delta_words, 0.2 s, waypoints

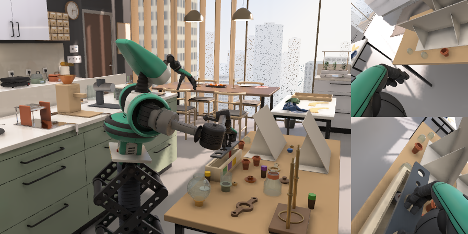R 273 557 1778, -1 100 -1, 46 1 89, 35, tips 14 22 124, 24 72 126, 6 70 125, -10 43 56, -22 42 51. L 71 295 2218, 0 100 0, -97 0 -25, 96, tips 15 12 123, 21 -106 124, 4 -106 125, -13 -107 122, -28 -104 102. Base. Camera 1470, 0 21 98, 100 0 0

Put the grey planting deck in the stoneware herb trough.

R left 3 down 6 away 3 cw 2 close 15t502516497i500493499m499492498r500500500l500500501 L right 0 B500500500
